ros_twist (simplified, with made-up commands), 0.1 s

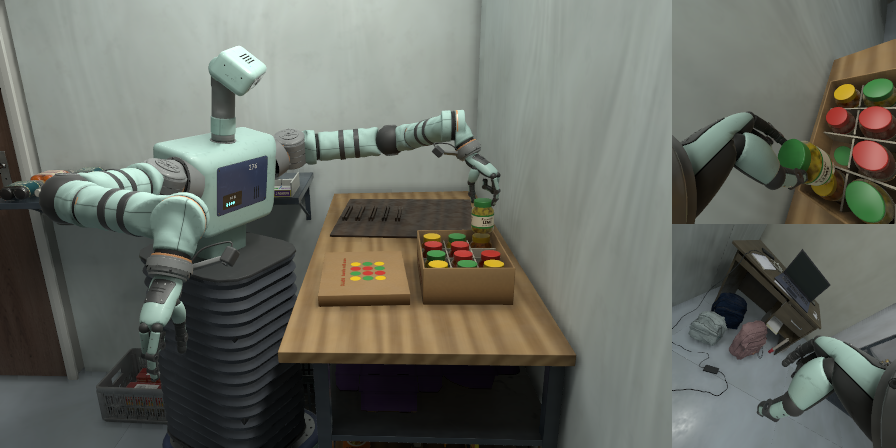R 531 -585 142, 0 0 -100, 33 -94 -1, 38, tips 12 5 104, 13 73 105, 5 37 62. L 677 263 182, 0 0 -100, -100 7 0, 25, tips 14 -13 105, 13 -63 105, 5 -38 53. Base. Camera 1117 -974 546, -56 77 -31, 82 57 -4

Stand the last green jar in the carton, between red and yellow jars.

right_twist: {linear: {x: 0.000, y: 0.000, z: 0.000}, angular: {x: 0.00, y: 0.00, z: 0.00}}
right_gripper: {position: 0.038}
right_thumb: {thumb_x: 0.000, thumb_y: 0.000, thumb_z: 0.000}
right_index: {index_x: 0.000, index_y: 0.000, index_z: 0.000}
right_middle: {middle_x: 0.000, middle_y: 0.000, middle_z: 0.000}
left_twist: {linear: {x: 0.060, y: -0.106, z: 0.001}, angular: {x: -0.01, y: -0.01, z: -0.52}}
left_gripper: {position: 0.009}
left_thumb: {thumb_x: 0.000, thumb_y: 0.000, thumb_z: 0.000}
left_index: {index_x: 0.000, index_y: 0.000, index_z: 0.000}
left_middle: {middle_x: 0.000, middle_y: 0.000, middle_z: 0.000}
cmd_vel: {linear: {x: 0.000, y: 0.000}, angular: {z: 0.00}}
